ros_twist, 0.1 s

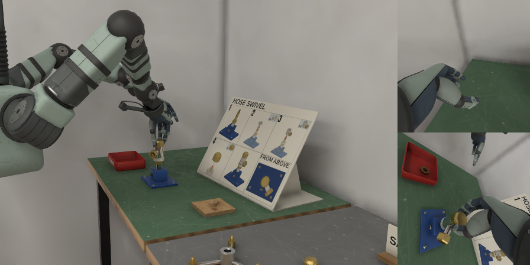R 505 -92 136, -1 0 -100, 90 43 -1, 28, tips 14 19 104, 20 59 105, 5 60 105, -8 36 47. L 732 116 154, 31 -49 -81, -85 -53 0, 33, tips 13 -7 105, 12 -70 105, 5 -36 62, -9 -34 55. Base. Camera -289 -1190 442, 65 73 -20, 75 -66 1

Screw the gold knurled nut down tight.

right_twist: {linear: {x: 0.003, y: 0.004, z: 0.000}, angular: {x: 0.00, y: -0.01, z: -2.07}}
right_gripper: {position: 0.013}
right_thumb: {thumb_x: 0.002, thumb_y: 0.022, thumb_z: -0.008}
right_index: {index_x: 0.000, index_y: 0.000, index_z: 0.000}
right_middle: {middle_x: 0.000, middle_y: 0.000, middle_z: 0.000}
right_ring: {ring_x: 0.000, ring_y: 0.000, ring_z: 0.000}
left_twist: {linear: {x: 0.000, y: 0.003, z: 0.000}, angular: {x: 0.00, y: 0.00, z: 0.00}}
left_gripper: {position: 0.033}
left_thumb: {thumb_x: 0.000, thumb_y: 0.000, thumb_z: 0.000}
left_index: {index_x: 0.000, index_y: 0.000, index_z: 0.000}
left_middle: {middle_x: 0.000, middle_y: 0.000, middle_z: 0.000}
left_ring: {ring_x: 0.000, ring_y: 0.000, ring_z: 0.000}
cmd_vel: {linear: {x: 0.000, y: 0.000}, angular: {z: 0.00}}
